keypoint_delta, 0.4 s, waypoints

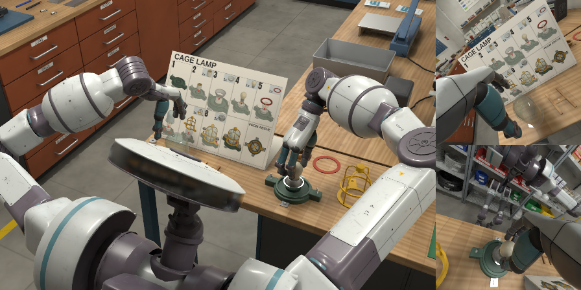R 225 925 1119, -1 100 0, -72 0 -69, 47, tips 22 25 153, 34 92 155, 9 93 154. L -159 877 1278, 0 100 1, -46 1 -89, 103, tips 21 4 154, 34 -119 155, 9 -119 154. Base. Camera 1021, 0 60 80, 100 1 0

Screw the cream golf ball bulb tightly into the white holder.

R497499501447500524557501474t500499500i500501500m500500500 L499499500501501499501501499t500500500i500500500m500500500 B500500500
